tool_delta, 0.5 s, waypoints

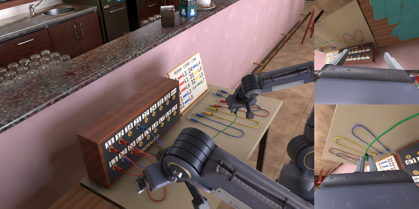R 287 690 1060, -10 82 57, -99 0 -17, 13. L -29 506 495, -27 80 54, -89 0 -45, 110. Base. Camera 832, -4 51 86, 100 8 0

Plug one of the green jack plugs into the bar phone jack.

R494488504500500500488 L500500500
